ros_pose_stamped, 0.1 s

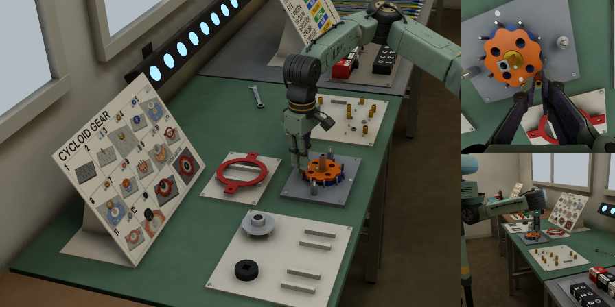R 664 20 63, 0 -1 -100, 56 83 -1, 11. Base. Camera 679 1383 912, 10 -85 -52, -99 -8 -6
pose: {position: {x: 0.6637, y: 0.0203, z: 0.0631}, orientation: {x: 0.292, y: 0.956, z: -0.003, w: 0.000}}
gripper: {position: 0.0106}
base: {forward: 0.0000, left: 0.0000, turn_left: 0.000}

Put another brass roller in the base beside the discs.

pose: {position: {x: 0.6637, y: 0.0203, z: 0.0521}, orientation: {x: 0.292, y: 0.956, z: -0.003, w: 0.000}}
gripper: {position: 0.0079}
base: {forward: -0.0001, left: -0.0001, turn_left: 0.000}
